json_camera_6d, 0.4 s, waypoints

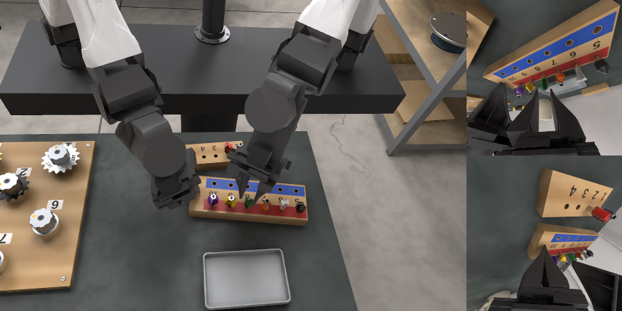R -68 59 631, 42 68 60, 89 -43 -14, 0. L 29 70 595, -35 89 30, 89 41 -20, 22. Camera 577, 10 -58 -81
{"right": {"position": [-0.068, 0.059, 0.631], "rotation": [-0.160, -0.593, 0.789, 0.891, -0.431, -0.143], "gripper": 0.000}, "left": {"position": [0.029, 0.070, 0.595], "rotation": [0.300, -0.203, 0.932, 0.889, 0.415, -0.196], "gripper": 0.022}}

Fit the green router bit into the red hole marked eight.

{"right": {"position": [-0.068, 0.058, 0.631], "rotation": [-0.159, -0.589, 0.793, 0.889, -0.435, -0.145], "gripper": 0.000}, "left": {"position": [0.034, 0.046, 0.574], "rotation": [0.298, -0.197, 0.934, 0.888, 0.416, -0.196], "gripper": 0.023}}
